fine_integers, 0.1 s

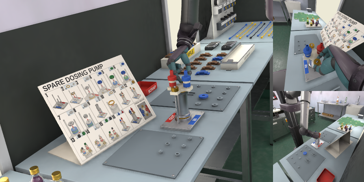R 489 -46 965, -38 28 -88, 59 81 0, 13, tips 16 27 124, 15 65 125, 7 45 63, -10 43 56, -22 41 51. Base. Camera -12 1119 1369, 50 -80 -32, -86 -49 -13
48855,-4637,96450,-8264,-25359,-2111,1259,1577,2742,12404,1545,6544,12538,693,4457,6331,-977,4265,5648,-2176,4148,5089,0,0,0

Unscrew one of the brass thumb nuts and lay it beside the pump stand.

48832,-4734,96486,-12117,-23981,-3065,1593,1577,2442,12404,1445,6844,12538,691,4466,6333,-1005,4235,5634,-2121,4104,5138,-3,-5,-1
